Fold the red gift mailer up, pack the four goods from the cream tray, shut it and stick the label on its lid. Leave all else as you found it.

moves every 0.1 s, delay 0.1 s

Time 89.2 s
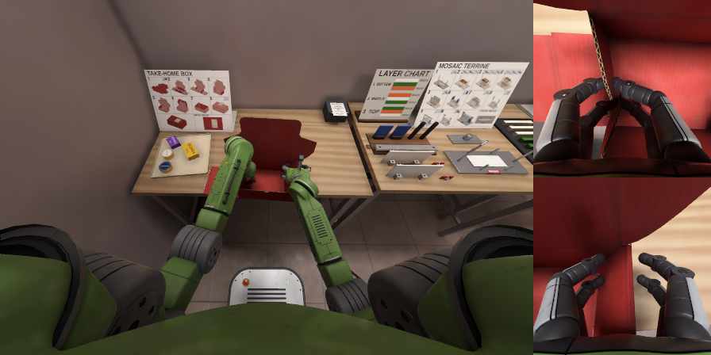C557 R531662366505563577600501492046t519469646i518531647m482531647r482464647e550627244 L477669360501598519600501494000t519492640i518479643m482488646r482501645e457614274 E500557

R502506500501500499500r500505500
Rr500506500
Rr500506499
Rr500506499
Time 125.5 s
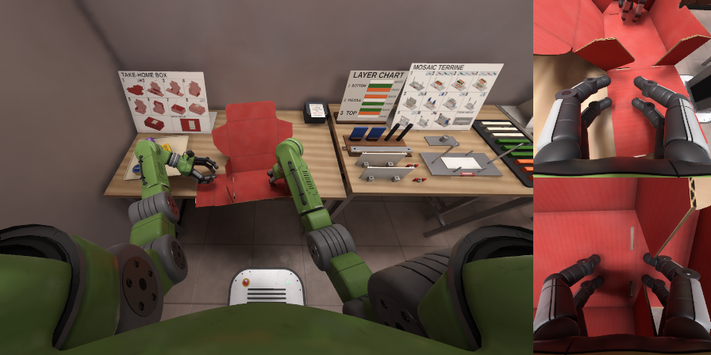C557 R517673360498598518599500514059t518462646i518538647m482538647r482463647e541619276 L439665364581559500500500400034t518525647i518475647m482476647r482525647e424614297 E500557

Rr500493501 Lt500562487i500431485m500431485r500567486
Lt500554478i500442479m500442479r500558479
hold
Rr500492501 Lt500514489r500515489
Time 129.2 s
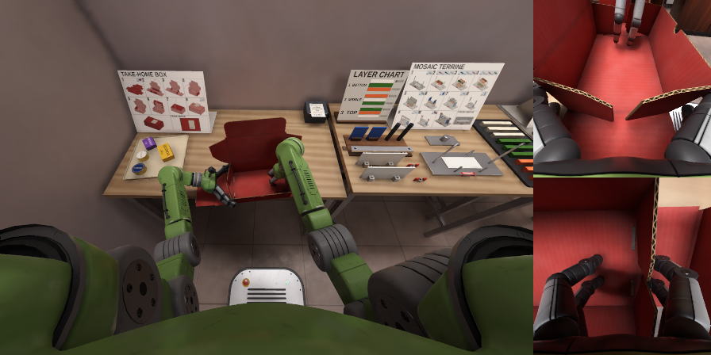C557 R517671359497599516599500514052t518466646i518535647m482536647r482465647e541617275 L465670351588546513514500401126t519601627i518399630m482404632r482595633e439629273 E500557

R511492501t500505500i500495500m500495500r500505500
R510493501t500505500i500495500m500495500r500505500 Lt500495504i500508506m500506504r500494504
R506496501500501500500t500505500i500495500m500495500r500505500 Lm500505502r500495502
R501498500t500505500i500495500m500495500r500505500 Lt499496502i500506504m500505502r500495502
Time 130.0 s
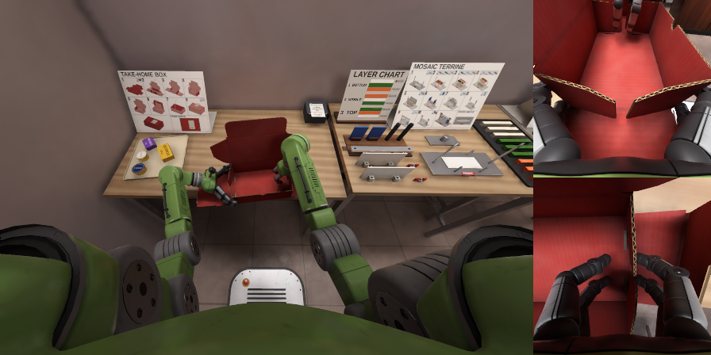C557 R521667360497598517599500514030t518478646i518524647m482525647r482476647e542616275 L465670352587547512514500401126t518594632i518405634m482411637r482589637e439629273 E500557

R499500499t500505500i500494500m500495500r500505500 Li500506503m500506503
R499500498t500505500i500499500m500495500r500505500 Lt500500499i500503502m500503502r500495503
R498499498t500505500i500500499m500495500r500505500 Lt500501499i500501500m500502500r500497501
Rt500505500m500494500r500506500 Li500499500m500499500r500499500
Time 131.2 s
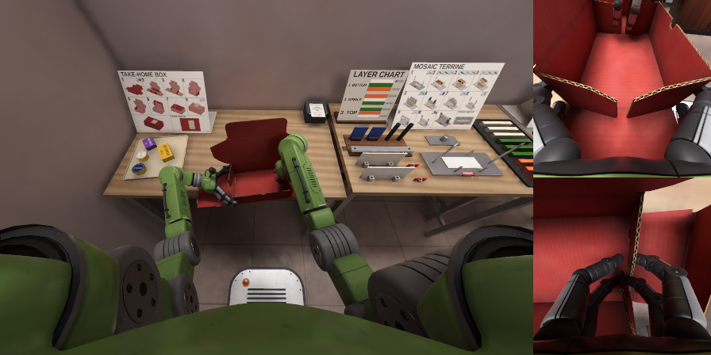C557 R519667359497598517599500514010t518495646i518522646m482510648r482493648e541616275 L465671351587547512514500401126t519595632i518406634m482408635r482590636e439630273 E500557

Rt500518489i500471487m500471482r500529481
Rt501522485i500466481m500463474r500536474 Li500501501m500499500
Rt500519487i500470484
Ri500471484
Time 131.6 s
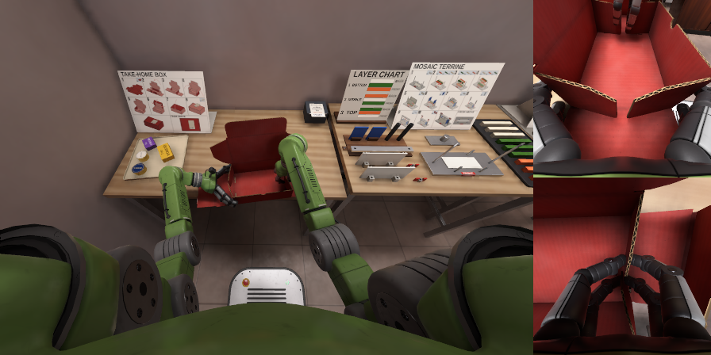C557 R519668359498598517599500514000t518501644i518514644m482508646r482495646e541616275 L465671351588547512514500401126t519595632i518406633m482408635r482591635e439630273 E500557

Lt500499500i500502501
R498501499 Lt500499500i500501501
R497503499 Lt500501500i500499500r500501500
R497503499 Lt500502499i500498499m500498499r500502499
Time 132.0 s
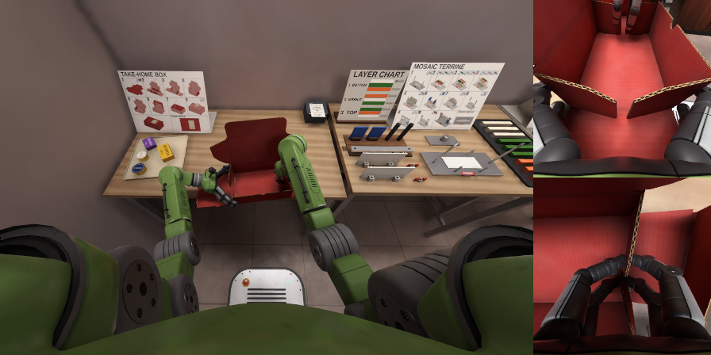C557 R519668359498598517599500514000t518501643i518514644m482508646r482495646e541616275 L465671351588547512514500401126t518595632i518405633m482407635r482591635e439630273 E500557

R497504498 L499499499t500503498i500498499m500497498r500503499
R496505498 L492497498t500503497i500497498m500496498r500503498
R496506498 L482493497t500505495i500494496m500493495r500509494
L472487495t500504497i500495497m500493496
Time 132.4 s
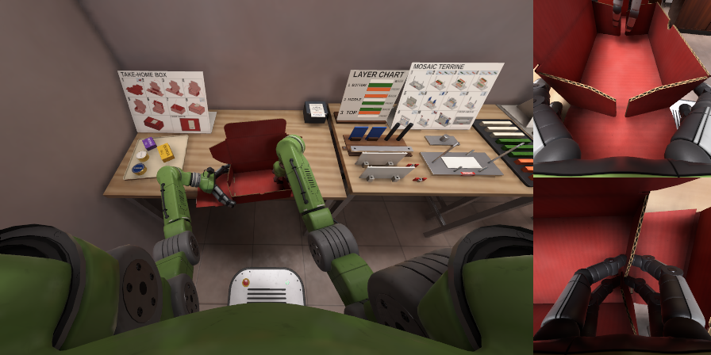C557 R517668360498598518599500514000t518501643i518514644m482508646r482495646e540616275 L462670351588547512514500401126t518598629i518402631m482404633r482594634e438629274 E500557

R499506498 L466482492499499500500t500502498i500497498
L463480490495495500500m500498498r500504497
L463479489489490500500r500503498
L470483489481482499500
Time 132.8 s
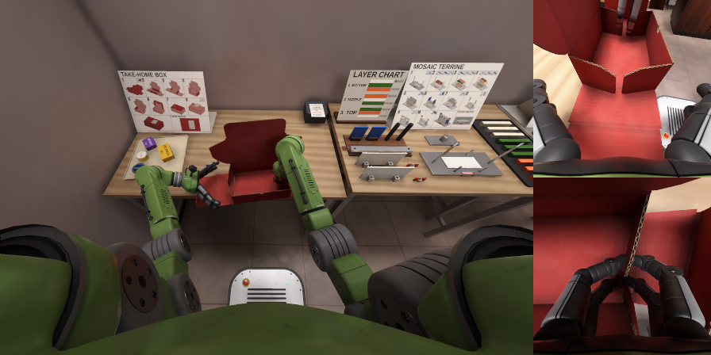C557 R517669360498598518599500513000t518501643i518514644m482508646r482495646e540616275 L447662348587548515520495402126t518601627i518398629m482398629r482600630e434626274 E500557

L478488490476476499500
L483491492474474499500
L484491493473474499500
L485492492473474499500e506494487
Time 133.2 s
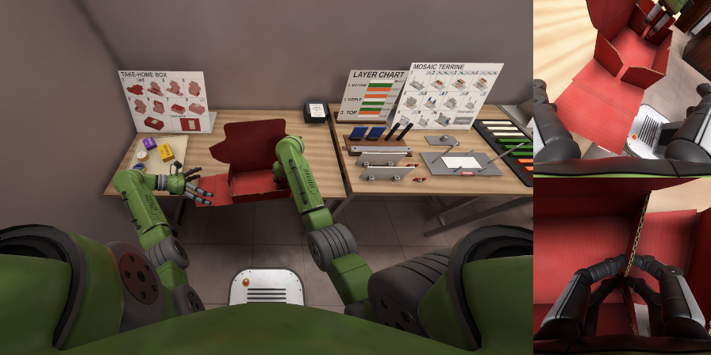C557 R517668360498598518599500514000t518501643i518514644m482508646r482495646e540616275 L437657344580554527552462423126t518600627i518398629m482399630r482602628e434622268 E500557

Rt500517489 L485492492474474500500e506495489
Re500504501 L485492493474473500500
L485491493474473499500
L485492493473474499500
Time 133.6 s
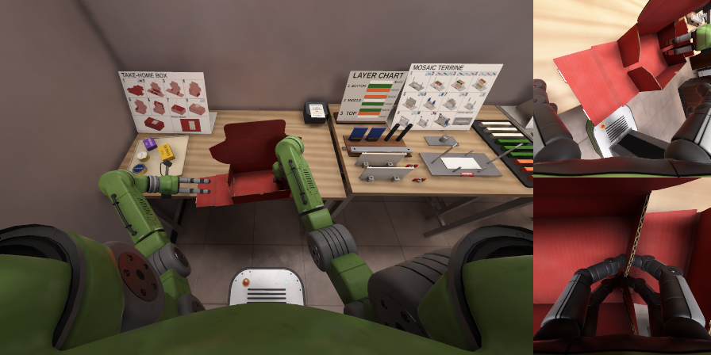C557 R517669360498598518599500514000t519501643i518514644m482508646r482495646e540617275 L430655342567566533574439471126t518600627i518398629m482399630r482602628e437620262 E500557

L486492494475476499500
L492495496485485500500
L498498498495495500500
hold
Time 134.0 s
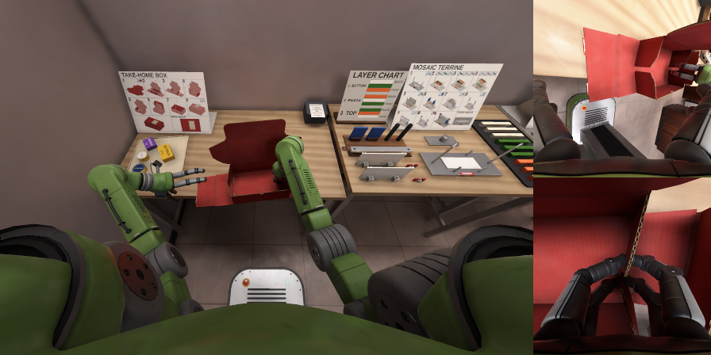C557 R517669360498598518599500514000t519501643i518514644m482508646r482495646e540618275 L425653339559575531576436511126t518600627i518398629m482399630r482602628e437614262 E500557

hold
Lt500495506i500505505m500505505r500495505
Lt500485513i500512509m500510508r500489509
Lt500479515i500514510m500514510r500486510
Lt500485510i500514509m500514509r500486509
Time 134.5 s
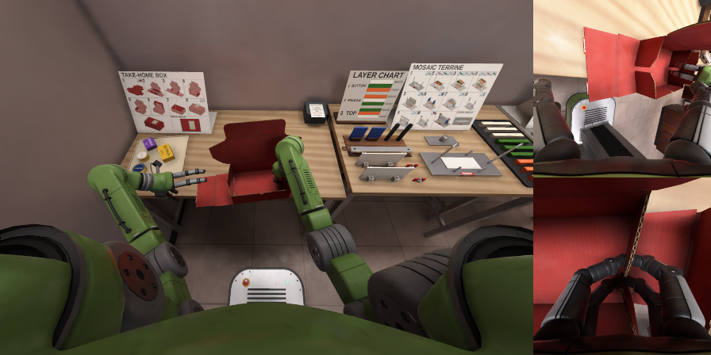C557 R517669360498598518599500514000t519501643i518514644m482508646r482495646e540618275 L425652339559575531576436511126t518592636i518404634m482405635r482596634e437614262 E500557

Lt500480510i500515508m500515508r500485508
Lt500476510i500515507m500515507r500485507
Lt500477509i500515507m500515507r500485507
Lt500484505i500516506m500516506r500484506
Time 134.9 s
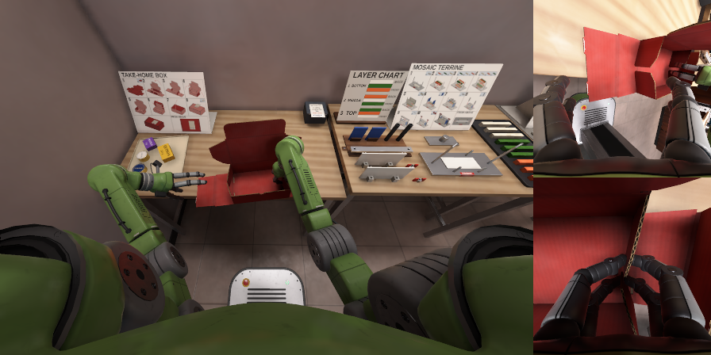C557 R517669360498598518599500514000t519501643i518514644m482508646r482495646e540618275 L425652339559575531576436510126t518565649i518422644m482422644r482579644e437614262 E500557

Lt500491502i500516505m500516505r500484505
Lt500495501i500516504m500516504r500484504
Lt500494500i500516503m500516503r500484503
Lt500493500i500516502m500516502r500484502
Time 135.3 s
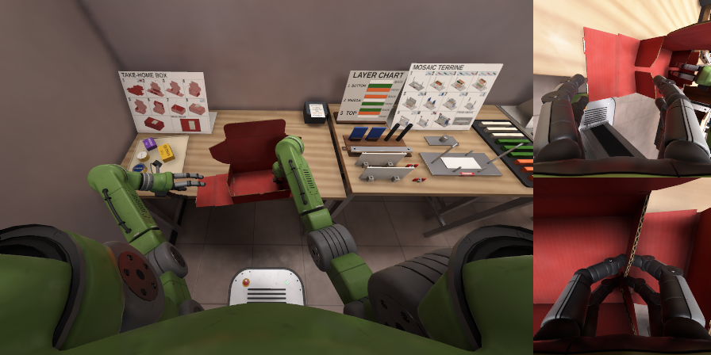C557 R517669360498598518599500514000t519501643i518514644m482508646r482495646e540618275 L425652339559575531576436510096t518552653i518440650m482441650r482560650e437614262 E500557

Re500496500 L500500499t500515495i500491496m500491496r500509496
R500506498 L499502497499501500500t500516494i500491496m500490496r500508496
R499507498 L499504495498502500500t500509494i500496496m500495496r500503496
R498507498 L498506494497503499500t500493497i500505498m500504498r500494498
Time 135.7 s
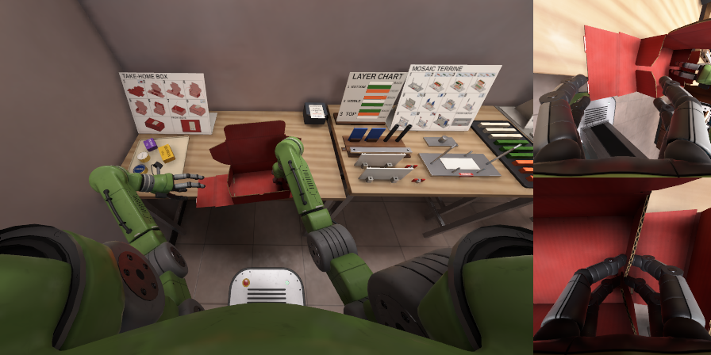C557 R517671360498598518599500514000t519501643i518514644m482508646r482495646e540618275 L424655339559575529576436510107t518563649i518440648m482440648r482560648e437614262 E500557

R497507498 L498505494497503499500t500485499i500509499m500508499r500490499
R496507498t499516490i501471485m501464475r501535475 L498506494497502499500t500485499i500510499m500509499r500489499
R497507497 L497506494497502499500t500491500i500511500m500510500r500488500
R498507497 L497506494498503499500i500512500m500511500r500487500
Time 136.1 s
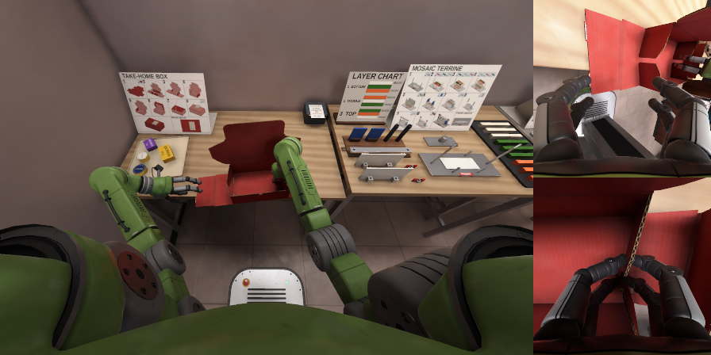C557 R516670360498598518599500513000t519501643i518514644m482508646r482495646e540618275 L423657336562575524575435511081t518547646i518450646m482449647r482548646e436614263 E500557

L498506493498503500500t500498500i500512500m500512500r500487500
L498506493497503500500t500496500i500512500m500511500r500488500
L498505493497503499500t500493500i500512500m500512500r500488500
Ri501471485m501464475r501535475 L498505494497502499500t500491500i500512500m500512500r500488500
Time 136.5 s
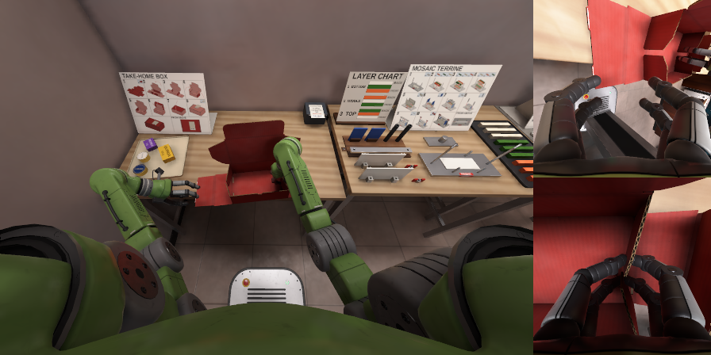C557 R515670360498598519599500513000t519501643i518514644m482508646r482495646e540618275 L422660333564575518575434510063t518543647i518464647m482462647r482534646e434613264 E500557

Ri501471485m501464475r501535475 L498506494497502499500t500488500i500511500m500512500r500494500
Ri501471485m501464475r501535475 L498506494497503499500t500488500i500505500m500506500r500495500
Ri501471485m501464475r501535475 L498506493497503499500t500488500i500505500m500506500r500497500
Ri501471485m501464475r501535475 L498506493497502500500t500497499i500507499m500507498r500493499
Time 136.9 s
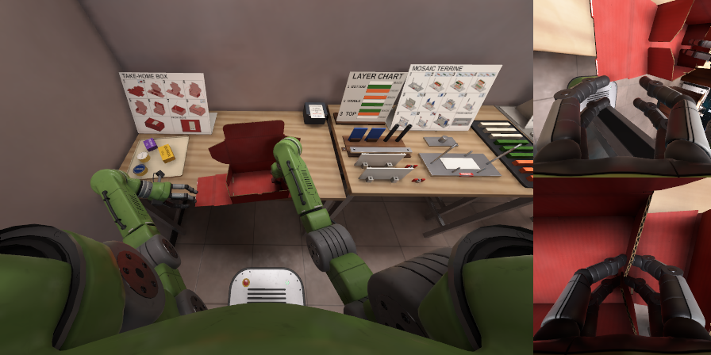C557 R515670360498598519599500513000t519501643i518514644m482508646r482495646e540618275 L422663330566574512574433509039t518529647i518475647m482474647r482525646e433612266 E500557

Ri501471485m501464475r501535475 L498505494498502500500t500490497i500520494m500521494r500481494
Ri501471485m501464475r501535475 Lt500499500i500501500m500501500r500499500
Ri501471485m501464475r501535475 L499500499t500491498i500508497m500509497r500492497e498496502
Ri501471485m501464474r501535474 L500500499t500501502i500490503m500490503r500510503e499495501
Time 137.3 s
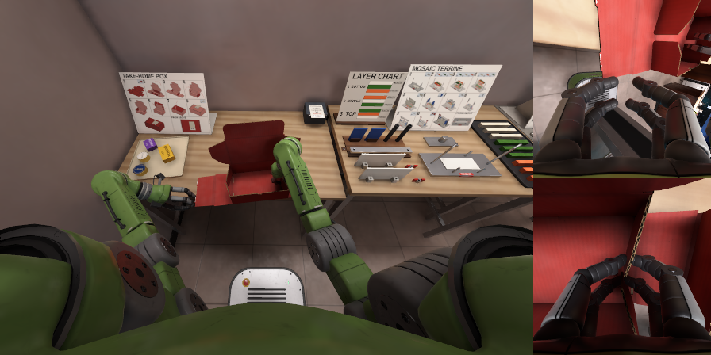C557 R515671360498598519599500513000t519501643i518514644m482508646r482495646e540618275 L421665328566574509574433510021t518522645i518485644m482485645r482515644e432612266 E500557

Ri502471485m501464474r501535474e500504501 Lt500501501r500507502
Ri502471485m501464474r501535474
Ri502471485m501464475r501534475
Ri502471485m501464475r501534475 Lm500499500
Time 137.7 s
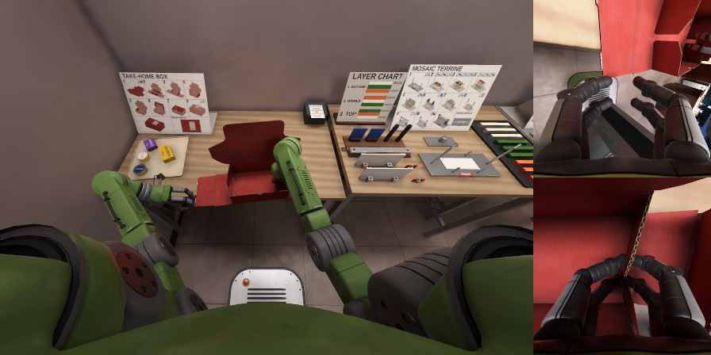C557 R515671360498598519599500513000t519501643i518514644m482508646r482495646e540618275 L421665328566575509574433509028t518522646i518478647m482478647r482522646e432611266 E500557

Rt498516490i502471485m501464474r501534475
Ri502471485m502464474r502534475
Ri502471485m502464474r502534475 L500500500
Rt499516490i502471485m502464474r502534475
Ri502471485m502464474r502534475
Ri502471485m502464474r502534475
Ri502471485m502464474r502534475
Ri502471485m502464474r502534475 L499509499
Ri502471485m502464474r502534475 L498524497500501500500
Ri502471485m502464474r502534475 L500531499
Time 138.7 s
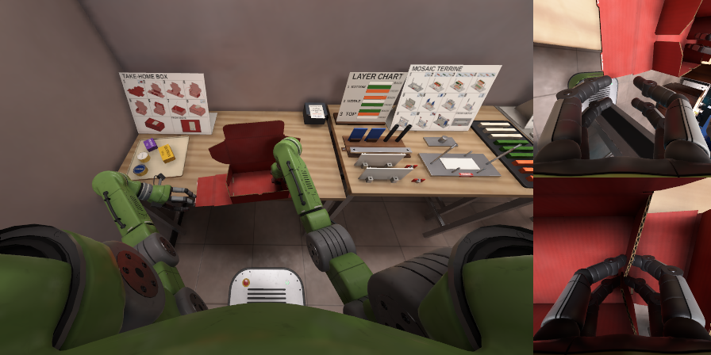C557 R515671360498598519599500513000t518501643i518514644m482508646r482495646e540618275 L420666328566574509574433509029t518523647i518477647m482477647r482523646e431612267 E500557

Ri502471485m502464474r502534475 L506527505
Ri502471485m502464474r502534475 L514517507
Ri502471485m502464474r502534475 L522508505
Ri502471485m502464474r502534475 L521496503
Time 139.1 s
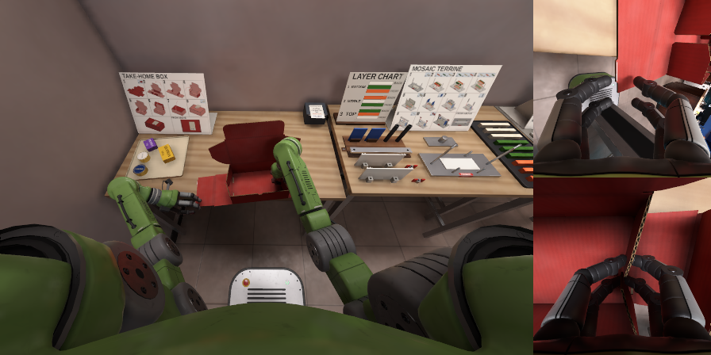C557 R516671360498598519599500513000t518501643i518514644m482508646r482495646e540618275 L423678330567574508574433509029t518523647i518477647m482477647r482523646e432618268 E500557

Ri502471485m502464474r502534475 L514484501500500500500
Ri502471485m502464474r502534475 L507476503500500500500
Ri502472485m502464474r502534475 L503473509501499502500
Ri502471485m502464474r502534475 L502473517501498504500
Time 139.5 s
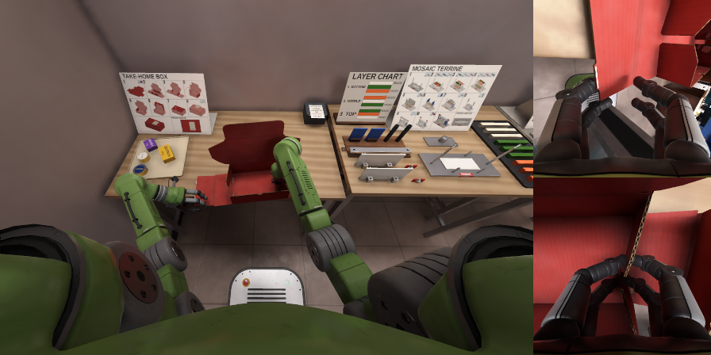C557 R515671360498598519599500513000t518501643i518514644m482508646r482495646e540618275 L429672331566575508574434509031t518523647i518476647m482477647r482523646e435616266 E500557

Ri502471485m502464474r502534475 L503474525502498506500i500503499
Ri502471485m502464474r502534475e500501500 L506474530503498508500e502497510
Ri502471485m502464475r502534476 L510474532504496510500i500504499
Ri502471485m502464475r502534476 L516474531505496512500i500504499
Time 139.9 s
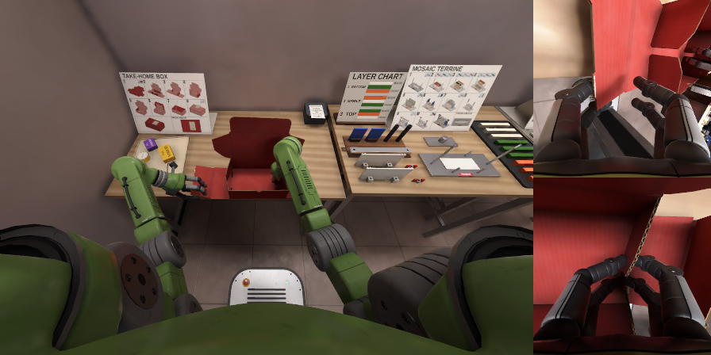C557 R515670360497598519599500513000t518501643i518514644m482508646r482495645e540618275 L431661341558580512580441510032t518523647i518475647m482476647r482523646e436612269 E500557

Rt499515491i502470485m502464474r502534476 L523474527506496514500
Rt500517489i500470484m500465476 L530476520505497514500m500502500
L536478511504497512500i500504499
L541481504503498510500m500504499
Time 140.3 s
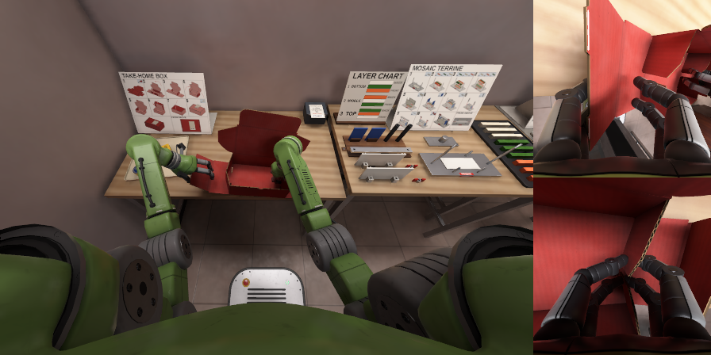C557 R515669360497598519599500513000t519502642i518516644m482508646r482496645e540617275 L439650353540589521590457511031t518523647i518476647m482475647r482523646e441611270 E500557

L544486498502499507500
L545491494501500505500i500506499m500507498
Ri500467483m500461475r500530479 L545493491500500504500i500507499m500504499
L543497490499500502500m500505499
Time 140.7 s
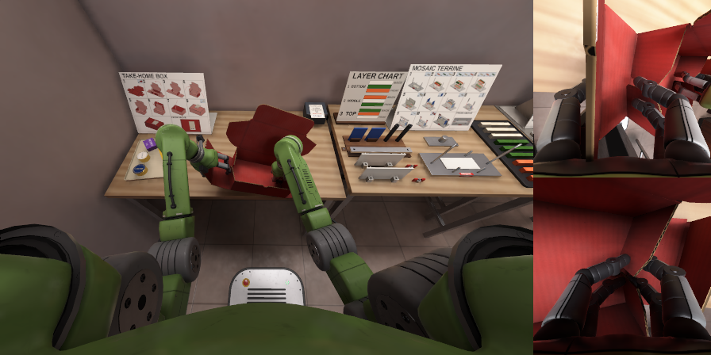C557 R515669360497598519599500513000t519505641i518517644m482511647r482498644e540617276 L456643353528593525594468511032t518523647i518475647m482475647r482523646e448610266 E500557

L539502488499500499500m500508498
L534510490500500496500i500505499
L531522496500501493500m500512498
L527537500500501492500i500510498m500516498
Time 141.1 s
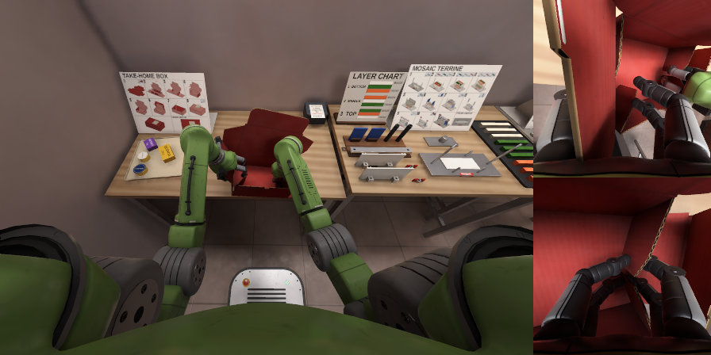C557 R516670360498598519599499514000t520506640i518518644m482512647r482498644e540617276 L471642350526593526595470512034t518523647i518473647m482469647r482522646e451610262 E500557

L520546502499501494500i500513498m500519498
Rt497509494i500463481m500458473r500525483 L513538502i500513498m500519498
L509520502i500510498m500517497
L506498502500499500500i500510498m500517497
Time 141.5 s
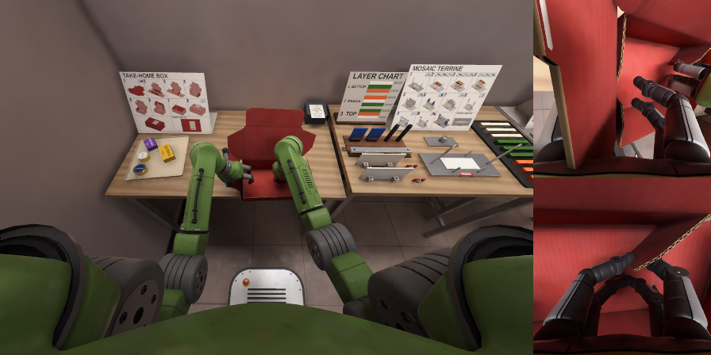C557 R517670361499598519599499512000t522510639i518524646m482509647r482502642e540617276 L476655349533591525592463511031t518523647i518476647m482473647r482523646e451615258 E500557

L500474503501499503500
L487461506503499505500m500517496
L472460509503498505500
L459466511503498504500i500503499
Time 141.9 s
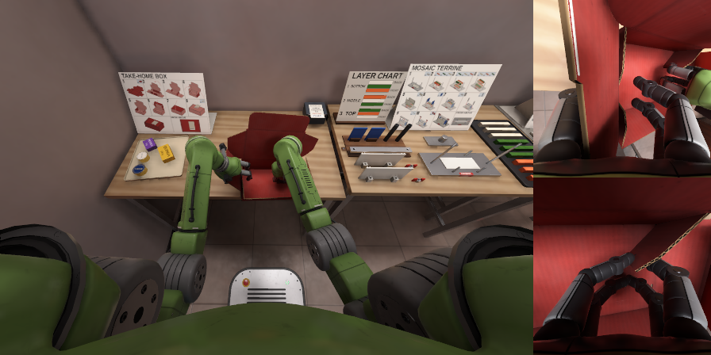C557 R516670360499598519599499512000t522509639i518522645m482510647r482502642e539617276 L473647350531591528593465511025t518523647i518482646m482480647r482523646e450612259 E500557

L452472512503499503500i500501500m500505498
L447481510502499502500i500499500m500502498
Rt498511492i500464482 L443490506502499501500i500495501m500499499
Rt498513491i500466483r500525482 L442497503502499500500i500494501m500497500
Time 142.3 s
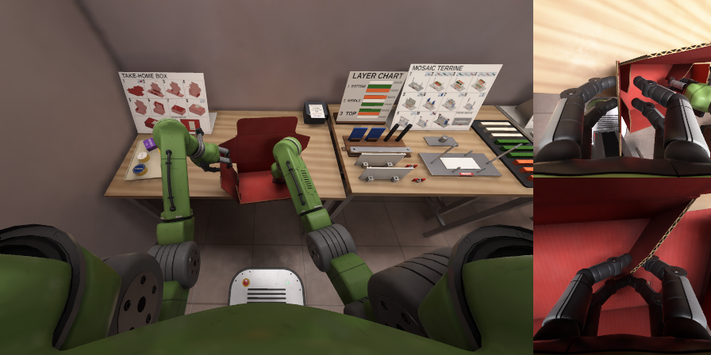C557 R515671360498598518599500513000t520506640i518519645m482510647r482502642e540617275 L454634355527591533594468511023t518523647i518484645m482487644r482523646e448607264 E500557

Rt499515490i500468484 L442500501503499499500i500494501m500491502
L446506501502499499500m500491503
L453516501501499499500
L468527501500500499500m500496501
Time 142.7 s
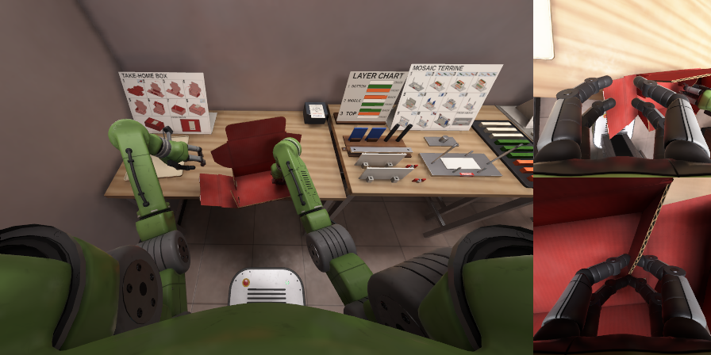C557 R515671359498598518599500513000t520505641i518518645m482510647r482502642e540618275 L429634356528589536593466511029t518523647i518478646m482481645r482523646e441605268 E500557

L487538500499500499500
Rt499515489i499468484 L499534499499500500500
Ri498468484 L503517499499500500500
Ri498468484
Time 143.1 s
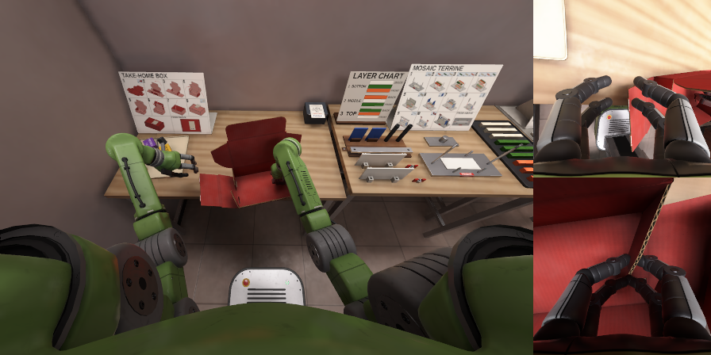C557 R515671359498598518599500513000t520505641i518518645m482510647r482502642e540618275 L421648357530589535593464511030t518523647i518477646m482477646r482523646e438610269 E500557

Ri498468484
Ri498468484
R500502499500499499500i498468484 L510496493496499503500e505500499
R500502499500499497500i498468484 L527489482488497507500e512498496
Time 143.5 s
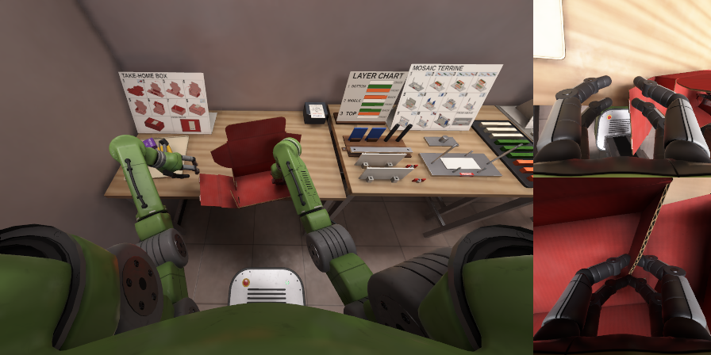C557 R515671359498598518599500513000t520505640i518518645m482510647r482502642e540618275 L422649357530589534593465512030t518523647i518477646m482477646r482523646e439610268 E500557

R501502498500500495500i497468484 L540486476485496509500e516499495
R501503498501500495500i497468484e498500502 L544489477486497510500e516502497
R501502499501500495500t500515489i497468484e498499500 L543496481490498510500e515504495
R500502499501500494500i497468484e498498501 L542501485495499509500e515504490
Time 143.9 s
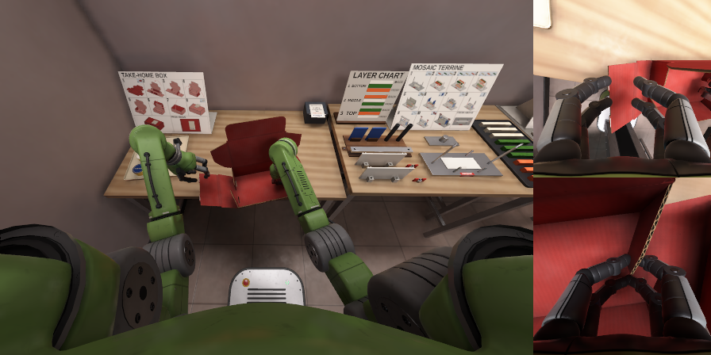C557 R515671359504598519599493513000t520506640i518518645m482510647r482502642e539617275 L435644348517597519595479521030t518523647i518477646m482477646r482523646e444610267 E500557

R499502499501500494500i497468484e497498501 L541505487498500509500e513505488
R499502499501499495500i496468484e498498501 L541506489499500509500e511505490
R500502499501499496500i496468484 L538508491500500508500
R501501499500500498500t499514490i496468484 L534510493501500506500
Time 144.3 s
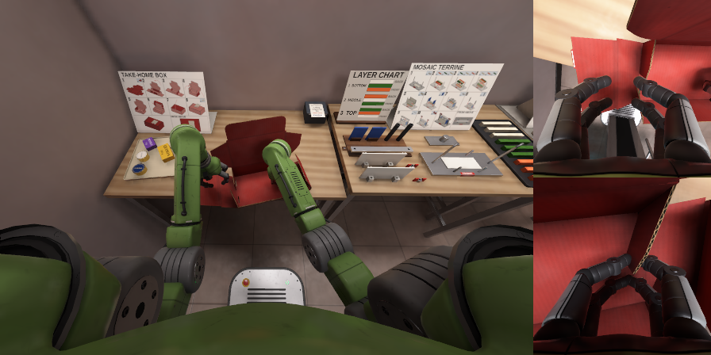C557 R515671359512597521598485513000t520506640i518518645m482510647r482502642e537616275 L453645343502599515597494523030t518523647i518477646m482477646r482523646e450612262 E500557

Ri496468484 L524509495502500504500
Ri496468484 L511504498
R500501499i496468484
Ri496468484
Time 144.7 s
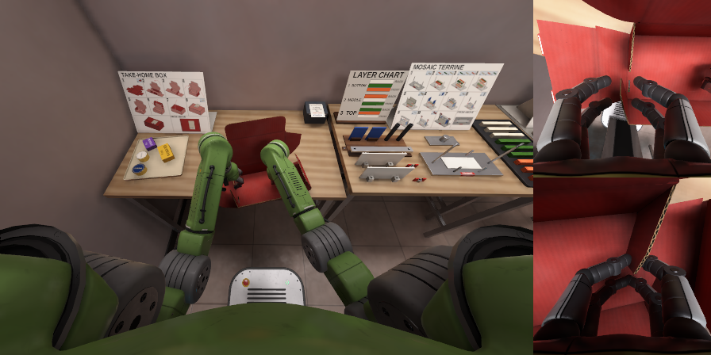C557 R515671359514597521598483513000t520506640i518518645m482510647r482502642e536616275 L463649341495598517597501523030t518523647i518477646m482477646r482523646e452614259 E500557

Ri496468484
Ri495468484e500495500 L500504499
Ri495468484 L500513499
Ri495468484 L499519499
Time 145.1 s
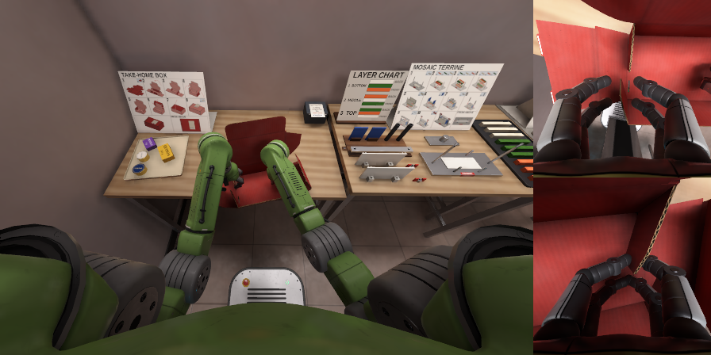C557 R515672359514597521598483513000t520506640i518518645m482510647r482502642e537615275 L463650341496598517597500523030t518523647i518477646m482477646r482523646e452614259 E500557

Ri495468484 L499521499
Ri495468484 L499520499
Ri495468484 L499520499
Ri495468484 L500515499
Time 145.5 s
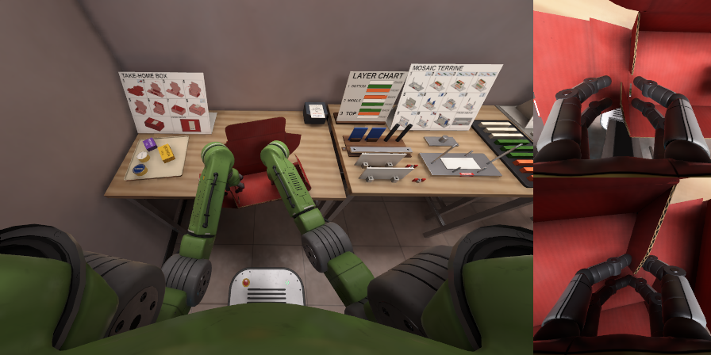C557 R515672359514597521598483513000t520506640i518518645m482510647r482502642e537615275 L462659341496598517597500523030t518523647i518477646m482477646r482523646e452618257 E500557

Ri494468484 L500507499
Ri494468484
Ri494468484
Rt500515490i494468484
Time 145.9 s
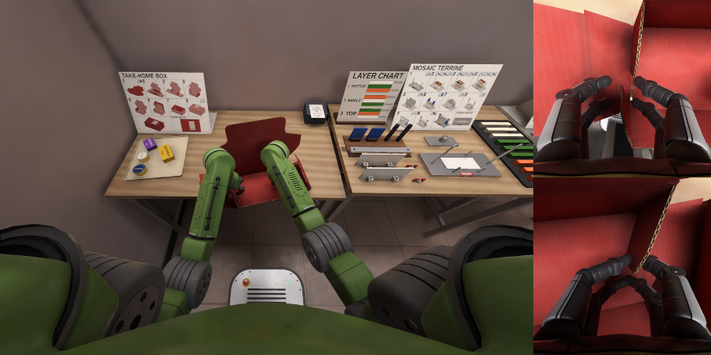C557 R515672359514597521598483513000t520506640i518518645m482510647r482502642e537615275 L462663341496598517597500523030t518523647i518477646m482477646r482523646e452620256 E500557

Ri494468484 Lm500510499r500490499
Ri494468484 Lm500514495r500486495
Ri494468484 Lm500514495r500486495
Ri494468484 Lm500514494r500486494
Ri493468484 Lm500513493r500487493
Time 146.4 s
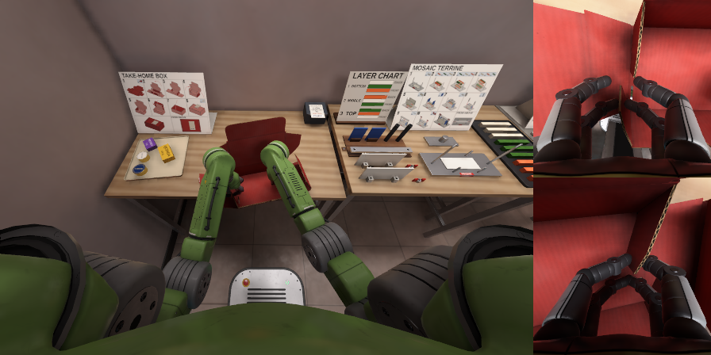C557 R515672359514597521598483513000t521507640i518519645m482510647r482502642e537615275 L462663341496598517597500523030t518523647i518477646m482490642r482510642e452620256 E500557

Ri493468484 Lm500513493r500487493
Ri493468484 Lm500513493r500487493
Ri493468484 Lm500513493r500487493
Ri493468484
Ri493468484
Ri493468484
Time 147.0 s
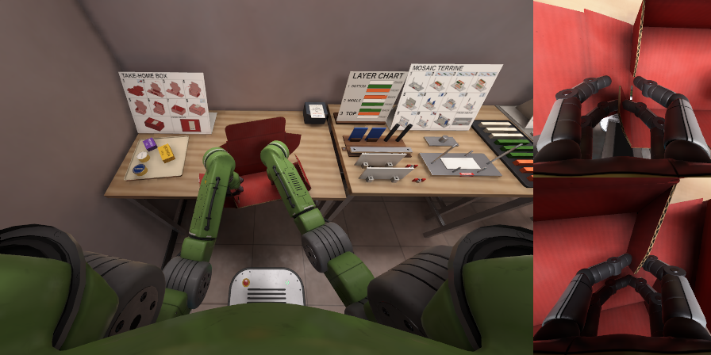C557 R515672359514597521598483513000t521507640i518519645m482510647r482502642e537615275 L462663341496598517597500523030t518523647i518477646m482493641r482507641e452620256 E500557

Ri493468484
Ri493468484
Ri493468484 L501500501
Ri492468484 L504501504
Ri492468484 L506502506
Ri492468484 L506503507
Ri492468484 L505505507
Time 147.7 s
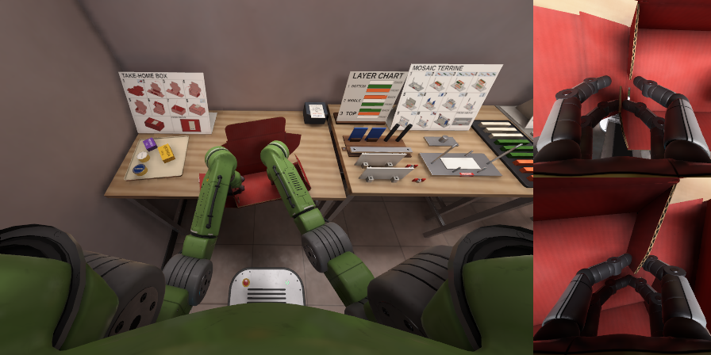C557 R515672359514597522598483513000t521507640i518519645m482510647r482502642e537615275 L464664343496598517597500523030t518523647i518477646m482493641r482507641e452620258 E500557

Rt500515489i492468484 L504507507
Ri492468484 L503507507
Ri492468484 L502507505
Ri492468484 L501506504
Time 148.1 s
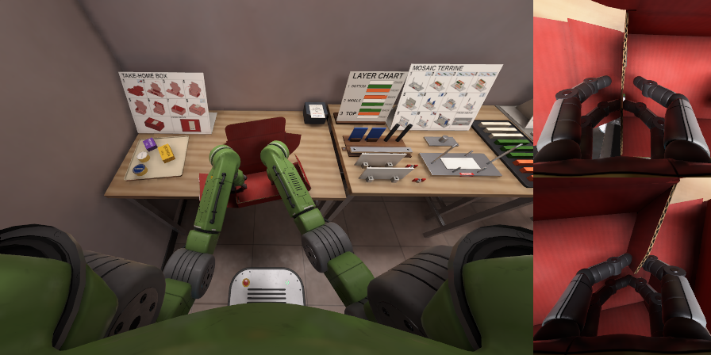C557 R515672359514597522598483513000t521507640i518519645m482510647r482502642e537615275 L465666346496598517597500523030t518523647i518477646m482493641r482507640e453621262 E500557

Ri492468484 L501504502
Ri492468484
Ri492468484
Ri492468484
